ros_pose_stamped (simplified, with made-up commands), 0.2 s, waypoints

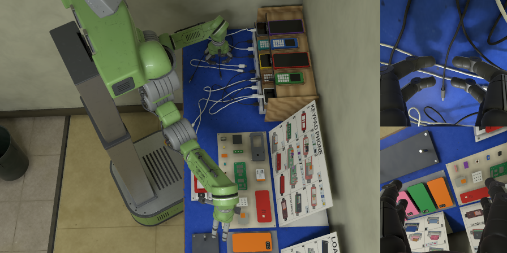R 99 -601 1007, 0 0 -100, 70 71 0, 126, tips 18 -74 147, 18 74 147, -18 74 147, -18 -74 147. L 480 120 822, 1 2 -100, 92 -38 0, 23, tips 19 19 131, 18 -20 131, -18 -20 131, -18 20 131. Base. Camera -124 -968 2527, 17 44 -88, 88 -47 -6
right_pose: {position: {x: 0.0987, y: -0.6006, z: 1.0066}, orientation: {x: 0.380, y: 0.925, z: -0.001, w: 0.000}}
right_gripper: {position: 0.1261}
right_thumb: {thumb_x: 0.0184, thumb_y: -0.0739, thumb_z: 0.1467}
right_index: {index_x: 0.0184, index_y: 0.0737, index_z: 0.1467}
right_middle: {middle_x: -0.0184, middle_y: 0.0737, middle_z: 0.1467}
right_ring: {ring_x: -0.0184, ring_y: -0.0737, ring_z: 0.1467}
left_pose: {position: {x: 0.4799, y: 0.1200, z: 0.8216}, orientation: {x: -0.831, y: -0.557, z: -0.012, w: 0.006}}
left_gripper: {position: 0.0229}
left_thumb: {thumb_x: 0.0187, thumb_y: 0.0193, thumb_z: 0.1308}
left_index: {index_x: 0.0184, index_y: -0.0197, index_z: 0.1305}
left_middle: {middle_x: -0.0184, middle_y: -0.0198, middle_z: 0.1306}
left_ring: {ring_x: -0.0184, ring_y: 0.0196, ring_z: 0.1307}
base: {forward: 0.0000, left: 0.0000, turn_left: 0.000}

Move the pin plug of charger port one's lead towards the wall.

right_pose: {position: {x: 0.0984, y: -0.6009, z: 1.0065}, orientation: {x: 0.380, y: 0.925, z: -0.001, w: 0.001}}
right_index: {index_x: 0.0184, index_y: 0.0736, index_z: 0.1467}
right_middle: {middle_x: -0.0184, middle_y: 0.0736, middle_z: 0.1467}
right_ring: {ring_x: -0.0184, ring_y: -0.0736, ring_z: 0.1467}
left_pose: {position: {x: 0.4717, y: 0.1001, z: 0.8182}, orientation: {x: -0.827, y: -0.559, z: -0.050, w: 0.036}}
left_gripper: {position: 0.0156}
left_thumb: {thumb_x: 0.0187, thumb_y: 0.0153, thumb_z: 0.1288}
left_index: {index_x: 0.0184, index_y: -0.0147, index_z: 0.1285}
left_middle: {middle_x: -0.0184, middle_y: -0.0148, middle_z: 0.1286}
left_ring: {ring_x: -0.0184, ring_y: 0.0146, ring_z: 0.1287}
